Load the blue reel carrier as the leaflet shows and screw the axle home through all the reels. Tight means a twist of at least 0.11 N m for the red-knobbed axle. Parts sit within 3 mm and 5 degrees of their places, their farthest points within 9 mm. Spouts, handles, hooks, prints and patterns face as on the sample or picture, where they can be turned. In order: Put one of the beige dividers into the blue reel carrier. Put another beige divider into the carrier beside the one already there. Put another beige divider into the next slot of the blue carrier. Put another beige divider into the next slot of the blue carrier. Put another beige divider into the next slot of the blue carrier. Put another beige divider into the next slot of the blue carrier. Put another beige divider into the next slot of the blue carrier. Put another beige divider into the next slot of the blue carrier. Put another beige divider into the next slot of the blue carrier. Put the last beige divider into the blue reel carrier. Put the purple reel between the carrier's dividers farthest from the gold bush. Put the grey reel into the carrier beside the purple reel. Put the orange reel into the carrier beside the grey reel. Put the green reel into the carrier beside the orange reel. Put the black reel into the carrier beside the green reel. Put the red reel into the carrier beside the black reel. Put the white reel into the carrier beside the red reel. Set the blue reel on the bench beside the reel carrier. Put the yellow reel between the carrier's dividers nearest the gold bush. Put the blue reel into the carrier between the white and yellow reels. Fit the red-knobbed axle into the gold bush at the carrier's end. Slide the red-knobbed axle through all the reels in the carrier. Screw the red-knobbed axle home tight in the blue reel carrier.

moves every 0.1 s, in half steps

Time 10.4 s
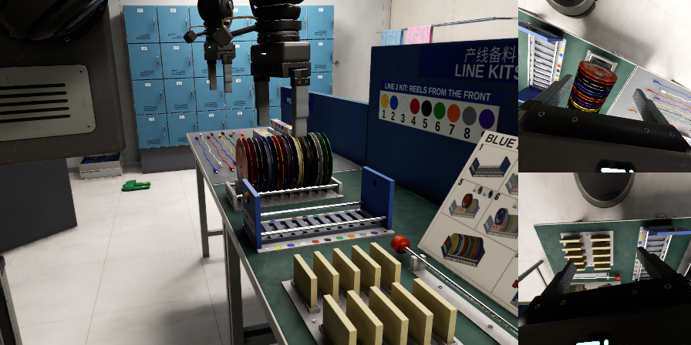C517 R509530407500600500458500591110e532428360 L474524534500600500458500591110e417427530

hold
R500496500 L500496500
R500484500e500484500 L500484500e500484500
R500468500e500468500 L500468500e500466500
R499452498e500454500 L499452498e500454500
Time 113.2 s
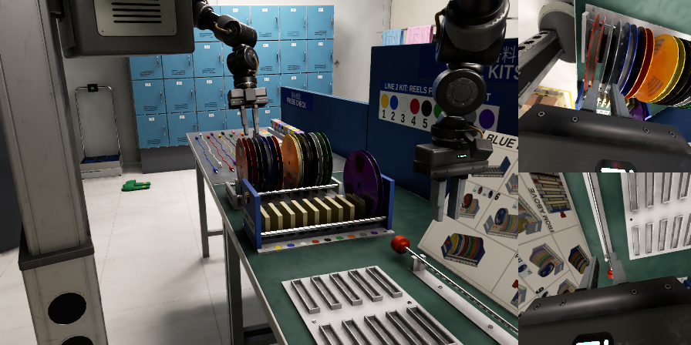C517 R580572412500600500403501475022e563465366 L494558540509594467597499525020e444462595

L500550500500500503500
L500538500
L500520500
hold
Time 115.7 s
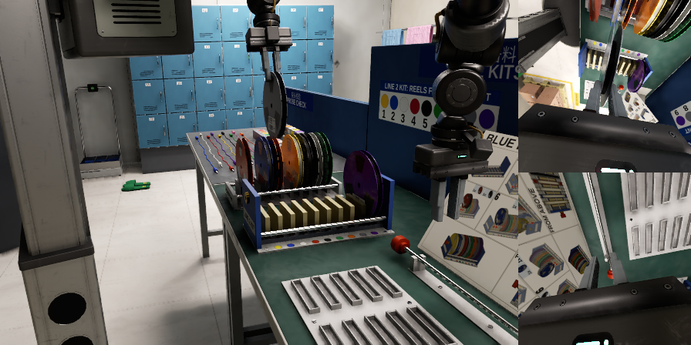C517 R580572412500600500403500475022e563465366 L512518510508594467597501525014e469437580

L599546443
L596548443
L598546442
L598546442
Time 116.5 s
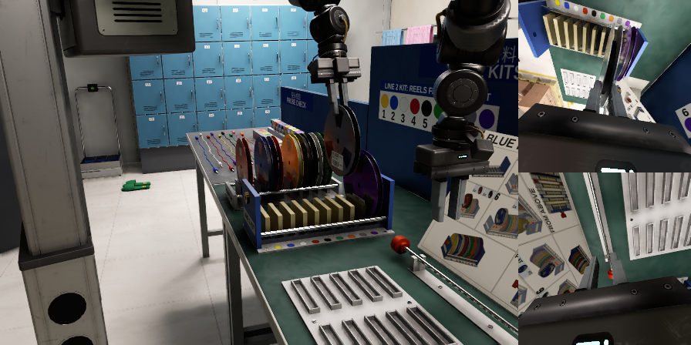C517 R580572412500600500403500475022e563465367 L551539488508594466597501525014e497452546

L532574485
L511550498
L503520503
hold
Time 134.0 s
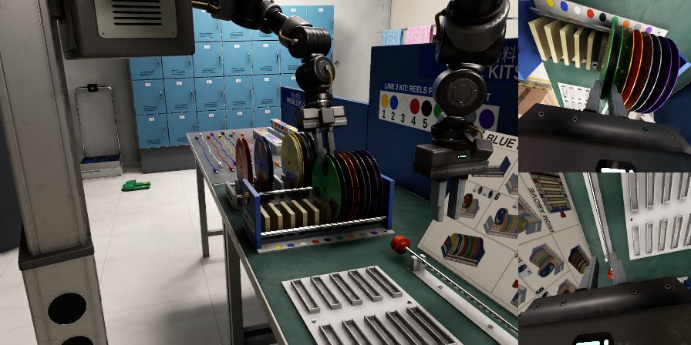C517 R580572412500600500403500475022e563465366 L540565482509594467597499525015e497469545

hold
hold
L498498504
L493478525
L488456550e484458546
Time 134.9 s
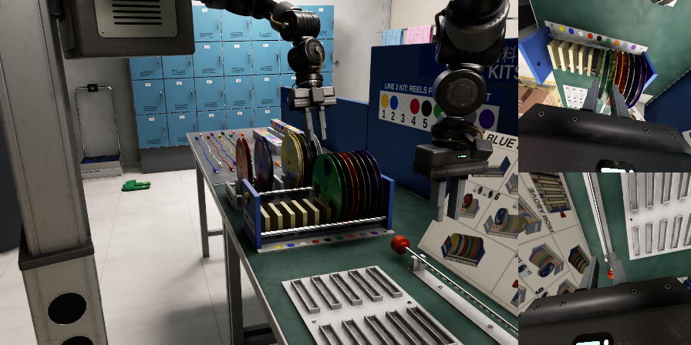C517 R580572412500600500403500475022e563465367 L536553500510594467597499525020e489458560

L492494610500500503500
L493500612
L492504610
L492504613e460492542
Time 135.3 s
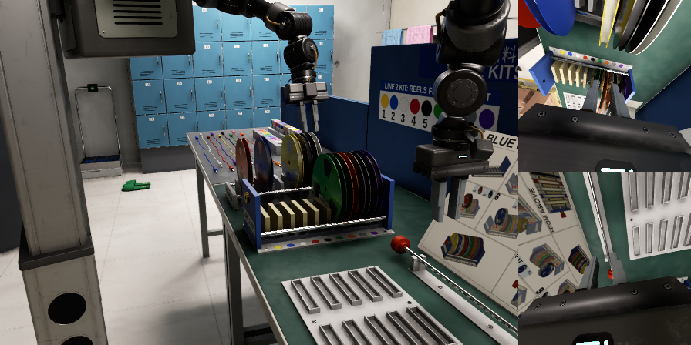C517 R580572412500600500403500475022e563465366 L535553522508594467597500525020e481456571

L489506613e465490539
L487508607e466494534
L485512595e470500529
L486510576
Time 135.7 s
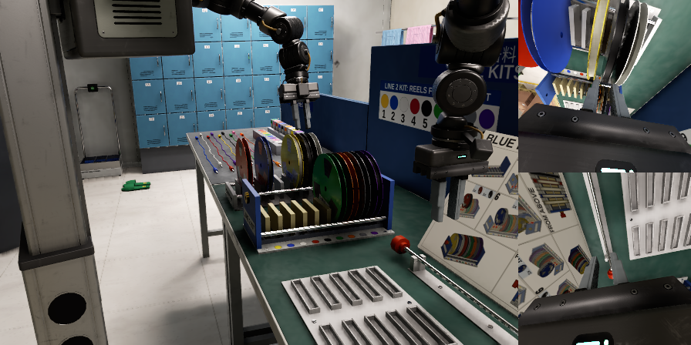C517 R580572412500600500403500475022e563465367 L532554544508594467597500525020e473455578

L491506542
L495504515
hold
hold
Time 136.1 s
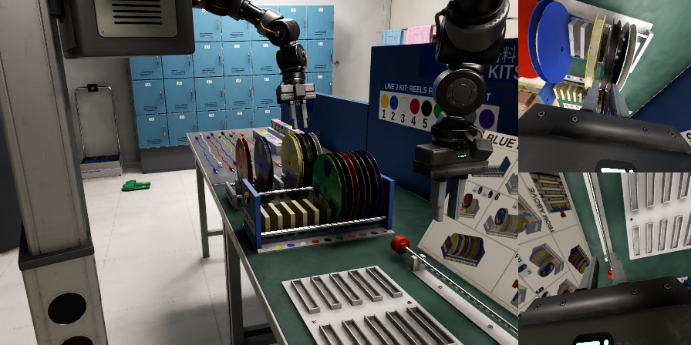C517 R580572412500600500403500475022e563465367 L531555549509594467597500525020e472455580

hold
hold
L500522500
L500544500
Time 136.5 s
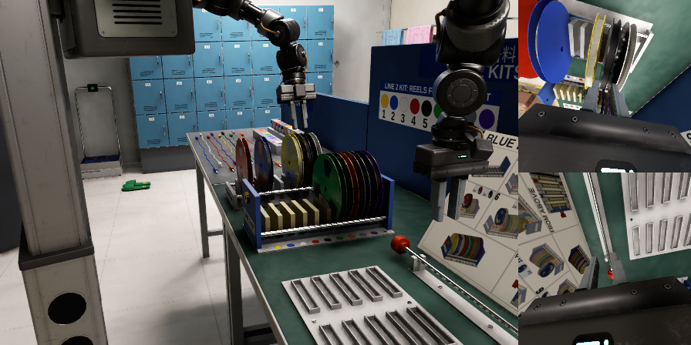C517 R580572412500600500403500475022e563465367 L531556549509594467597500525020e472456580

L499552498
L500538500
L500522500
hold
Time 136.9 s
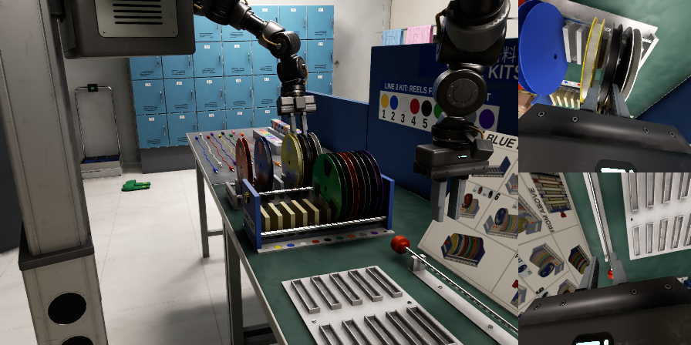C517 R580572412500600500403500475022e563465367 L531565549508594467597500525020e473462578

hold
L498498501500498500496
hold
hold
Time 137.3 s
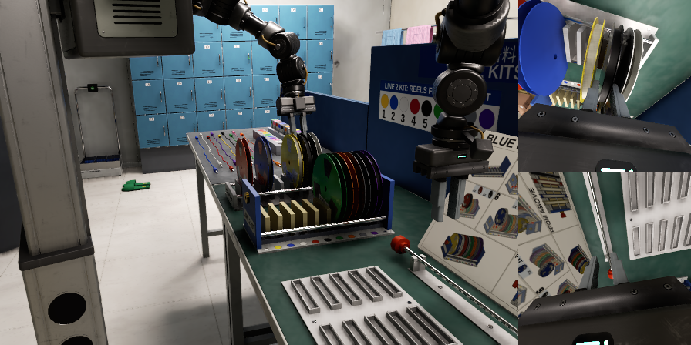C517 R580572412500600500403500475022e563465367 L531565549509594467597500525017e473462578

L500500500500500500496
L500500500500500500496
L500500500500500500496
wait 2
L500494497
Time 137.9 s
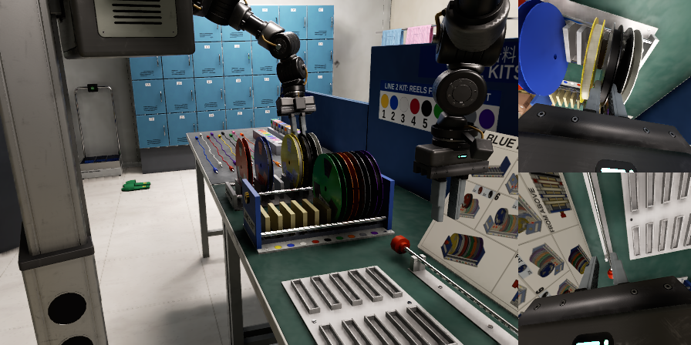C517 R580572412500600500403500475022e563465367 L531565549508594467597500525014e473462578

L504466486
L508432472
L511406461e503436503
L509396455e503426497
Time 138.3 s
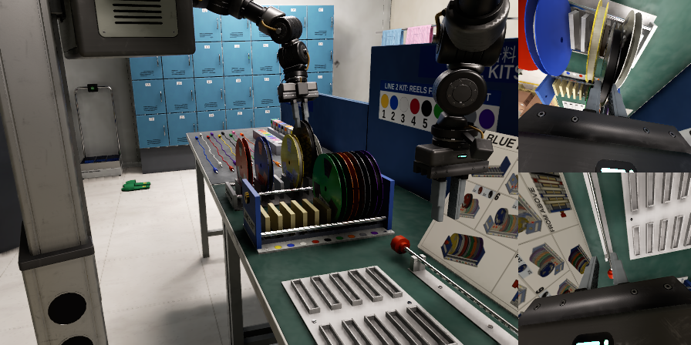C517 R580572412500600500403500475022e563465367 L532551544509594467597500526014e473455579

L510392454
L510392457
L512394458
L512394455
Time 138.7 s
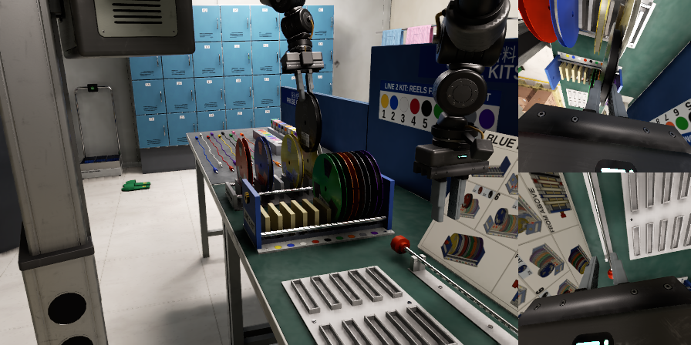C517 R580572412500600500403500475022e563465367 L534532536509594467597500526014e473441577

L507398444
L501408433e506444479
L489434417e510454475
L479462402
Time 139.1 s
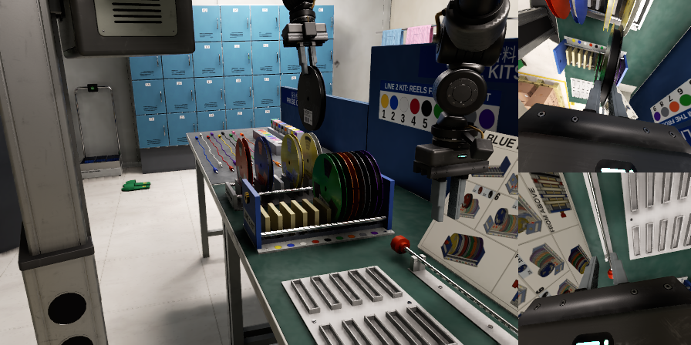C517 R580572412500600500403500475022e563465367 L534514521509594467597500526014e475430573

L471492393
L472512392
L479540399
L491562410
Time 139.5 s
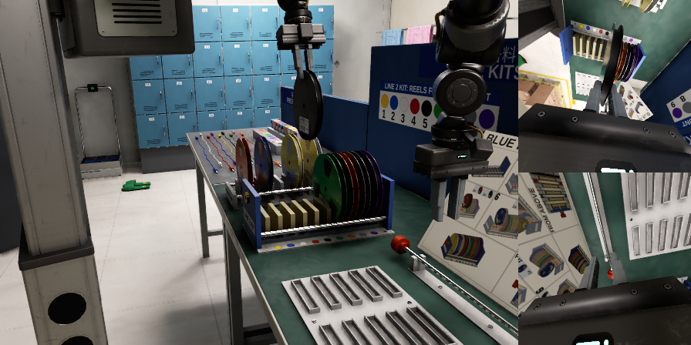C517 R580572412500600500403500475022e563465367 L530516502509594467597500525014e481432567

L501582425e549556455
L509592437e546560452
L513598444
L512596447
